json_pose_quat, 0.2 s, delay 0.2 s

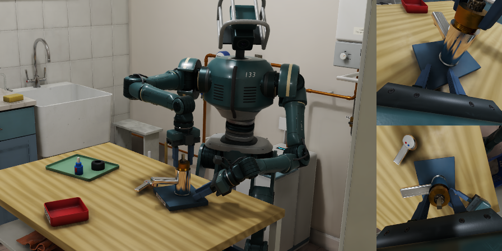R 503 -106 141, 0 0 -100, -70 71 0, 47. L 522 -44 36, 8 -84 -54, -100 -9 0, 40. Base. Camera 2095 343 753, -93 -25 -28, -27 96 2
{"right": {"position": [0.503, -0.106, 0.141], "rotation": [0.001, 0.380, -0.925, 0.000], "gripper": 0.047}, "left": {"position": [0.522, -0.044, 0.036], "rotation": [0.322, 0.648, -0.593, 0.354], "gripper": 0.040}, "base": [0.000, 0.000, 0.000]}

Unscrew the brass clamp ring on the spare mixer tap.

{"right": {"position": [0.505, -0.107, 0.140], "rotation": [0.001, 0.390, -0.921, 0.000], "gripper": 0.057}, "left": {"position": [0.520, -0.041, 0.016], "rotation": [0.310, 0.655, -0.600, 0.338]}}
